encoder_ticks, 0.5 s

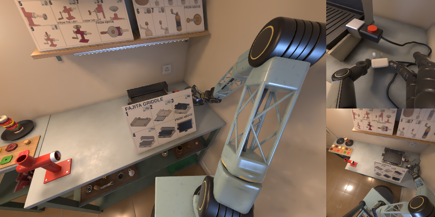R joints 24 32 10 119 94 36 -53, 763 -13 42, 59 50 -63, 66 -75 3, 43, tips 0 -36 175, 30 96 176, 0 31 177, -30 95 176. Torso joints 411. Base. Camera 20 201 704, 69 -2 -72, -3 -100 0
2320,2407,2159,3404,3115,2456,1443,43,0,-36,175,30,96,176,0,31,177,-30,95,176,411,0,0,2048

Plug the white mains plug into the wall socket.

2316,2418,2164,3398,3129,2455,1425,28,0,-28,174,30,95,176,0,20,175,-30,95,177,411,0,0,2048
